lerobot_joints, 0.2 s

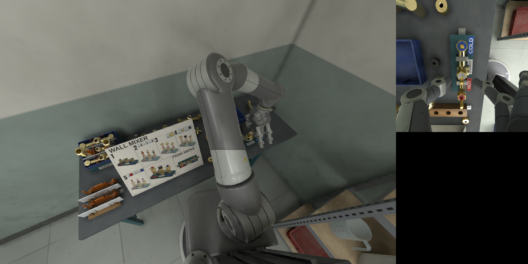R joints -21 48 -66 112 34 68 75, 496 -245 127, 0 0 -100, -96 -27 0, 47, tips 0 -36 176, 30 122 159, 0 34 178, -30 124 158. Torso joints 809. Camera 14 147 819, 59 -8 -80, -13 -99 0
{"j1.pos": -20.6, "j2.pos": 47.9, "j3.pos": -65.8, "j4.pos": 111.7, "j5.pos": 34.4, "j6.pos": 68.1, "j7.pos": 74.8, "grip.pos": 31, "thumb_x.pos": 0.0, "thumb_y.pos": -36.3, "thumb_z.pos": 175.6, "index_x.pos": 30.3, "index_y.pos": 122.4, "index_z.pos": 158.9, "middle_x.pos": 0.0, "middle_y.pos": 33.8, "middle_z.pos": 177.6, "ring_x.pos": -30.3, "ring_y.pos": 123.7, "ring_z.pos": 157.8, "t1.pos": 808.9}

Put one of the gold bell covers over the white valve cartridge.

{"j1.pos": -27.5, "j2.pos": 43.6, "j3.pos": -69.9, "j4.pos": 117.3, "j5.pos": 35.0, "j6.pos": 64.6, "j7.pos": 76.0, "grip.pos": 32, "thumb_x.pos": 0.0, "thumb_y.pos": -37.3, "thumb_z.pos": 175.5, "index_x.pos": 30.3, "index_y.pos": 123.4, "index_z.pos": 158.0, "middle_x.pos": 0.0, "middle_y.pos": 34.5, "middle_z.pos": 177.5, "ring_x.pos": -30.3, "ring_y.pos": 124.1, "ring_z.pos": 157.9, "t1.pos": 808.8}
